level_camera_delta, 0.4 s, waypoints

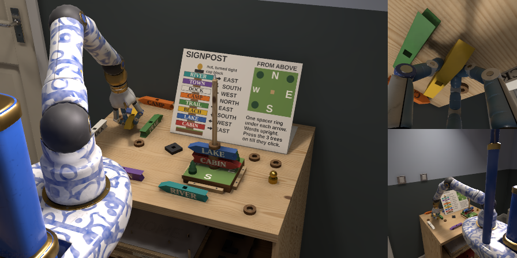R -249 869 1536, 9 97 21, -98 6 17, 15, tips 0 -24 146, 6 10 142, -5 10 142. Base. Camera 1666, -1 51 86, 100 2 0

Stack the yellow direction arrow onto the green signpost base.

R526416473500502500486t500528485i484484486m515484486 B500500500
